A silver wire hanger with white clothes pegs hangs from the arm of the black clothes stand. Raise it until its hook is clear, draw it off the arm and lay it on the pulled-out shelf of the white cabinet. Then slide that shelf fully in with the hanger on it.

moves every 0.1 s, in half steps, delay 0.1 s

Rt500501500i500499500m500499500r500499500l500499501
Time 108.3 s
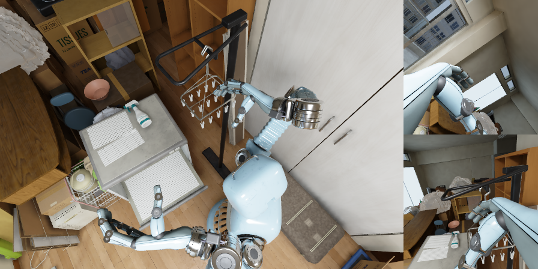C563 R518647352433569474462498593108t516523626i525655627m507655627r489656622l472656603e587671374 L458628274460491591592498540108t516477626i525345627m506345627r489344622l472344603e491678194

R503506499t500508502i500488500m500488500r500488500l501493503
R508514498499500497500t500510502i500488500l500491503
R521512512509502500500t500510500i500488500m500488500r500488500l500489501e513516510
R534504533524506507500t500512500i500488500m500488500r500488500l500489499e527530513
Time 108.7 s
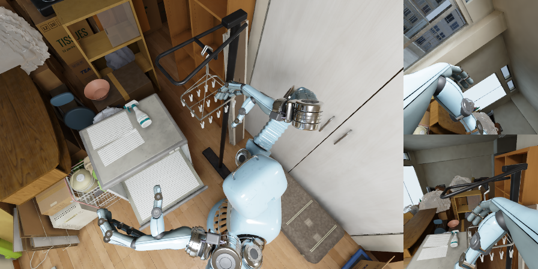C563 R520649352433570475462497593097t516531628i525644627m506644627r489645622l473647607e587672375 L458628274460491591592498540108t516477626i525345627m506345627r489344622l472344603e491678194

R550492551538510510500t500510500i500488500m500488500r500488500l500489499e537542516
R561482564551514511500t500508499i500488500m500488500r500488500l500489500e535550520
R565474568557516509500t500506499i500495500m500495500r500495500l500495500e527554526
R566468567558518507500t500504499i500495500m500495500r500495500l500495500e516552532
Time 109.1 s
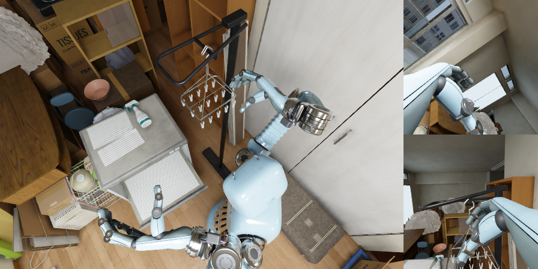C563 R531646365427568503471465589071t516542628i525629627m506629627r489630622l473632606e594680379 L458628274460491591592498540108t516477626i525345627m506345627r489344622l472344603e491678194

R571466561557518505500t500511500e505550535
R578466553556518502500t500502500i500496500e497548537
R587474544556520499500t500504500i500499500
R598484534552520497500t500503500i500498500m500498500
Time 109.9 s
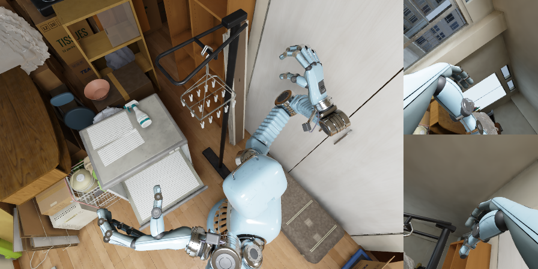C563 R571639386435538566490409541053t516553628i525622627m506624627r489626622l473629606e593704394 L458628274460491591592498540108t516477626i525345627m506345627r489344622l472344603e491678194

R611546510541520505500e479556525
R606550511542522507500e479562521
R603550512540524511500
R602550514541526516500
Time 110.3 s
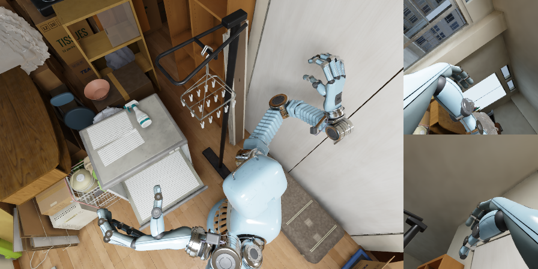C563 R596648390446510583498401511055t516553628i525625627m506625627r489626622l473629606e590718399 L458628274460491591592498540108t516477626i525345627m506345627r489344622l472344603e491678194

R600544517541526521500
R597538520542526523500
R594528521543526529500
R590518523542526535500e437420518
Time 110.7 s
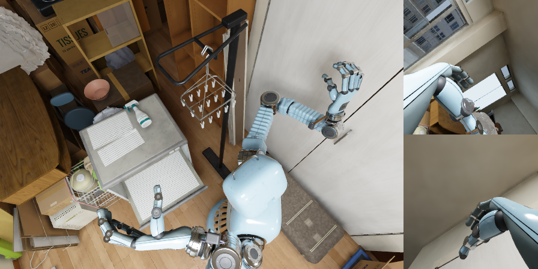C563 R619655394464473589514404477055t516553628i525625627m506625627r489626622l473629606e578720406 L458628274460491591592498540108t516477626i525345627m506345627r489344622l472344603e491678194

R583504524539526540500e439382502
R573492525537524544500e444380489
R562482528534520546500e443390479
R558472528531518552500
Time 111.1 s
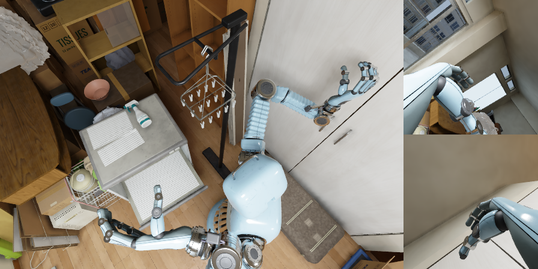C563 R638654399494439579535424445056t516553628i525625627m506625627r489626622l473629606e565698407 L458628274460491591592498540108t516477626i525345627m506345627r489344622l472344603e491678194

R553458520523516557500
R544448511517514560500
R532438495509510562500
R518428480501504564500e417392403
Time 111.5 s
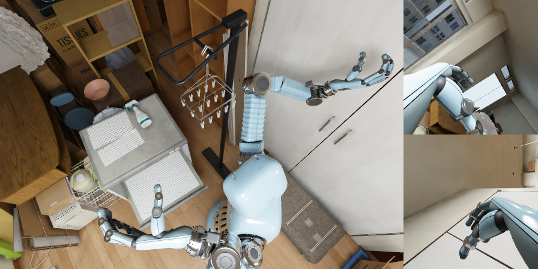C563 R651645402531432566554456429056t516553628i525625627m506625627r489626622l473629606e553674397 L458628274460491591591498540108t516477626i525345627m506345627r489344622l472344603e491678194

R495424460492502560500e404402384
R467424440481498554500
R436434430473496544500
R409448429467498530500e369492390
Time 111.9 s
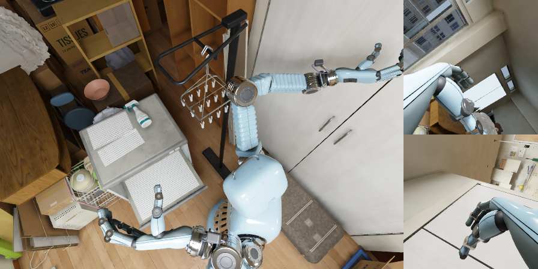C563 R650631393556457571569476431056t516553628i525625627m506625627r489626622l473629606e532654373 L459628274460491591591498540108t516477626i525345627m506345627r489344622l472344603e491678194

R395466439466498520500e375520404
R388482451464496514500
R385496460466492511500
R383510471468490507500
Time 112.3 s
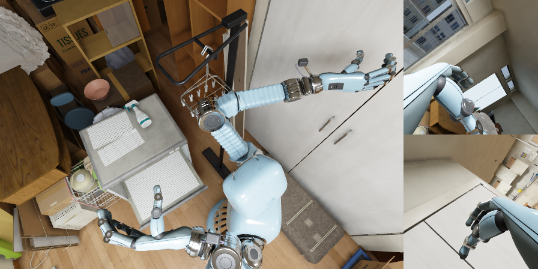C563 R626626381558486580575470441056t516553628i525625627m506625627r489626622l473629606e505657352 L458628274460491591591498540108t516477626i525345627m506345627r489344622l472344603e491678194

R384520481471486507500
R387526489475480507500
R388530499481474510500
R388530504488470514500e453578437
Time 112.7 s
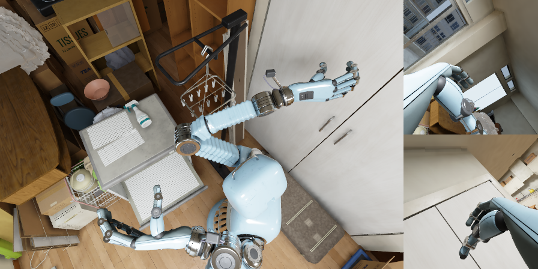C563 R600632377547506588583464458056t516553628i525625627m506625627r489626622l473629606e484674337 L458628274460491591591498540108t516477626i525345627m506345627r489344622l472344603e491678194

R390530505492468518500
R390532507497466521500
R391536506502466524500
R393538502506466526500e479568479
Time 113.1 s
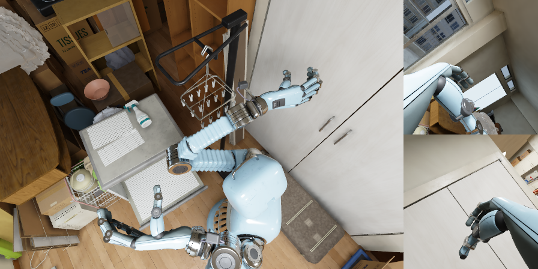C563 R574640379524515596595475481056t516553628i525625627m506625627r489626622l473629606e475692324 L458628274460491591591498540108t516477626i525345627m506345627r489344622l472344603e491678194

R394542505508466527500e476570519
R395546512509466525500e478568538
R396548522511464525500e481568551
R398546530513462521500e488564558
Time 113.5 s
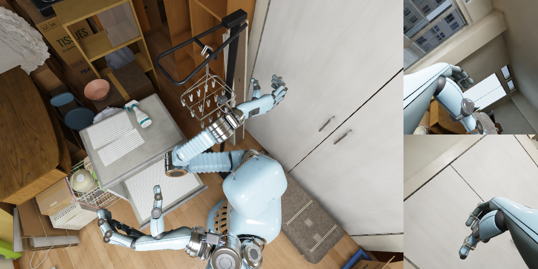C563 R549650380496510599600495504056t516553628i525625627m506625627r489626622l473629606e470708325 L458628274460491591592498540108t516477626i525345627m506345627r489344622l472344603e491678194

R403538537515458518500e492560560
R411530544516456516500e496550555
R421520543516458512500e501540535
R434508536515460506500e500530516
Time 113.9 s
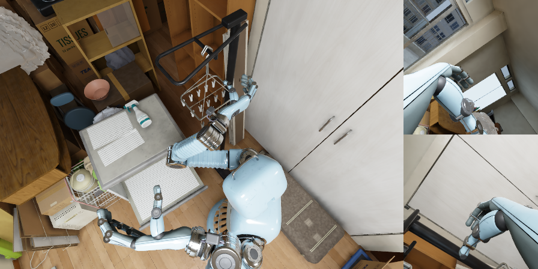C563 R526658389466497594594504535056t516553628i525625627m506625627r489626622l473629606e468723338 L458628274460491591592498540108t516477626i525345627m506345627r489344622l472344603e491678194

R450500524514466503500e502518505
R463496516513472501500e502512513
R475494511509480500500e501504514
R486494508504488500500
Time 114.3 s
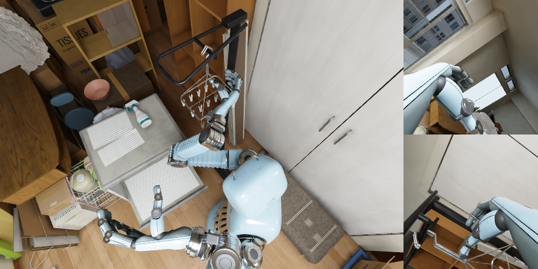C563 R514658393444487582583501556056t516553628i525625627m506625627r489626622l473629606e468729341 L458628274460491591592498540108t516477626i525345627m506345627r489344622l472344603e491678194

R495496504503494499500
hold
hold
hold
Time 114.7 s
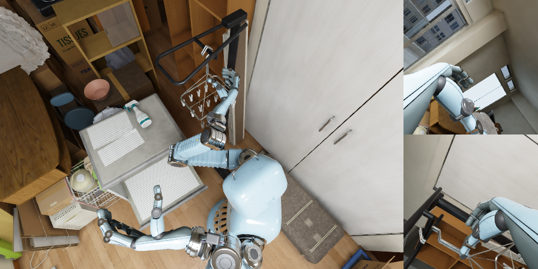C563 R513658394441486580580500560056t516553628i525625627m506625627r489626622l473629606e468729342 L458628274460491591592498540108t516477626i525345627m506345627r489344622l472344603e491678194

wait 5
R496498507t500505500i500495500m500495500r500495500l500495500
R492498514
R484500525i500495500m500495500r500495500l500495500
R475502532t500504499i500495500m500495500r500495500l500495500
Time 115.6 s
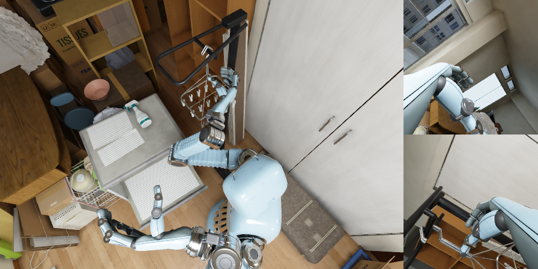C563 R511658396441486580580500559047t516557628i525621627m506621627r489622622l473624606e468729343 L458628274460491591592498540108t516477626i525345627m506345627r489344622l472344603e491678194

R472502537i500495500m500495500r500495500l500495500
R473500535t500504499i500495500m500495500r500495500l500495500
R481500526t500505499i500495500m500495500r500495500l500495500
R489500515t500505499i500495500m500495500r500495500l500495500
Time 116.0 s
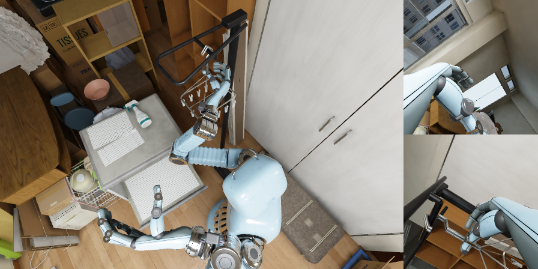C563 R505658404441486580580500559036t516562627i525615627m506615627r489616622l473618606e469733347 L458628274460491591592498540108t516477626i525345627m506345627r489344622l472344603e491678194

R496498507500498500500t500505499i500495500m500495500r500495500l500495500
Rt500505502i500495500m500495500r500495500l500495500
R501500498t500505500i500495500m500495500r500495500l500495500
Rt500505499i500495500m500495500r500495500l500495500
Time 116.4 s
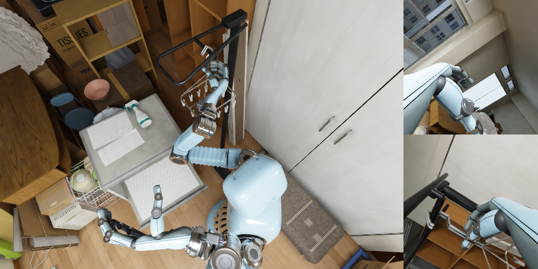C563 R504658405441486579580500560022t517570628i525608627m506609627r489610622l473612606e469734347 L458628274460491591592498540108t516477626i525345627m506345627r489344622l472344603e491678194

Ri500495500m500495500r500495500l500495500
Ri500495500m500495500r500495500l500495500
Ri500495500m500495500r500495500l500495500
Ri500495500m500495500r500495500l500495500
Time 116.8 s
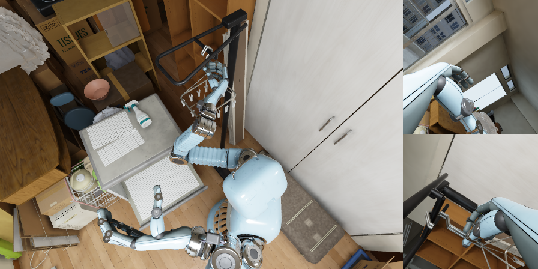C563 R504658405440486579580500560010t517575627i525602627m506602627r489603623l473605606e469734347 L458628274460491591592498540108t516477626i525345627m506345627r489344622l472344603e491678194

Rt499501500i500495500m500495500r500495500l500495500
Rt499505500i500495500m500495500r500495500l500495500
Ri500495500m500495500r500495500l500496500
Rt500502500i500500499m500501500r500494500l500495500
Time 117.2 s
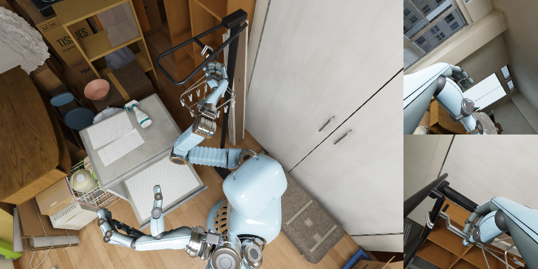C563 R504658405440486579580500560003t516576627i525596627m506596627r489597622l473599606e469734347 L458628274460491591592498540108t516477626i525345627m506345627r489344622l472344603e491678194

R502500501t501505498i499498499m500500499l500499500
Rt502511495i499495498m500498499l500499500
Rt502516493i498492497m500496498r500497499l500499500
hold
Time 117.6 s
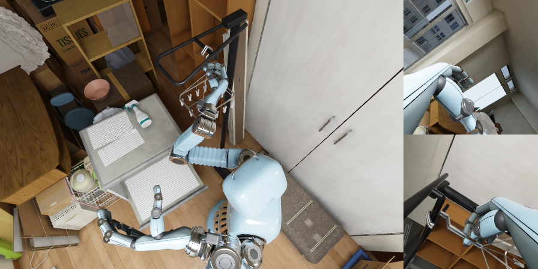C563 R504658405440486579580500560001t516577626i525594627m506595627r489594623l473598606e469734347 L458628274460491591592498540108t516477626i525345627m506345627r489344622l472344603e491678194

Rt501513496
Rr500496498l499499500
hold
R502498501l499499500
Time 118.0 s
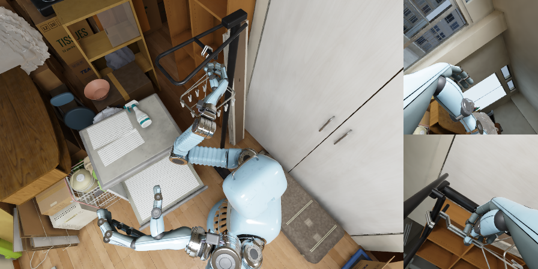C563 R504658405440486579580499560000t516578625i524595627m506595626r489594623l473596606e469734347 L458628274460491591592498540108t516477626i525345627m506345627r489344622l472344603e491678194

R502492501499500502500
R503482502498500503500
R509474505497500505500
R512470507496500507500t501510497i499493498r500497499l500499500
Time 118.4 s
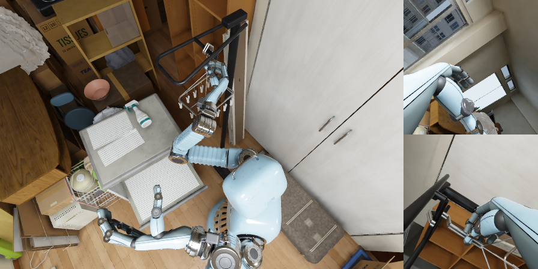C563 R505655406441486579580501560000t516579625i524595627m506595626r489594623l472595606e469732347 L458628274460491591592498540108t516477626i525345627m506345627r489344622l472344603e491678194

R515476511495500509500t501508498i500494498m500498500
R518484513492500509500t501509497i499493497m500498499
R520494513492500509500t501511497i499491497m500497499
R518504513494500510500t501512496
